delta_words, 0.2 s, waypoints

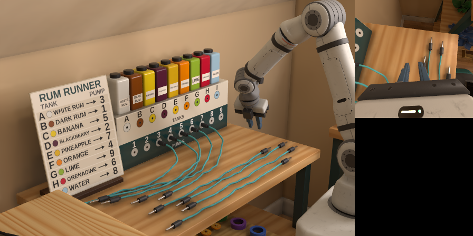R 278 692 1833, 24 87 43, 88 -1 -48, 23. Base. Camera 799, 0 34 94, 100 1 0

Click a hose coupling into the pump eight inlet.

R right 25 down 23 near 19 cw 11 tipright 1
